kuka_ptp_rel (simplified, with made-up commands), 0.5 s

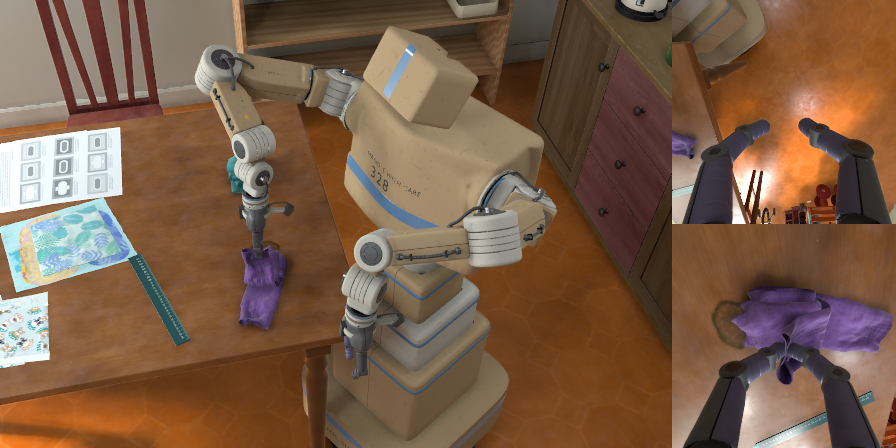R joints 119 35 -120 126 -62 4 131, 344 -228 846, 7 7 -99, 68 73 10, 0, tips 0 -5 147, 0 10 148. L joints 130 18 -127 94 -61 29 44, 449 204 936, 8 -3 -100, 49 87 1, 30, tips 0 24 146, 0 -23 147. Torso joints 418. Base. Camera 1100 829 2265, -48 -50 -72, -73 69 1

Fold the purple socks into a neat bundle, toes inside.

R: PTP_REL {A1 -1.53, A2 -20.90, A3 0.86, A4 -28.37, A5 -3.31, A6 16.22, A7 -1.07}
L: PTP_REL {A1 0.01, A2 -0.01, A3 0.02, A4 0.05, A5 -0.01, A6 -0.02, A7 0.05}
L: GRIP(30.4)
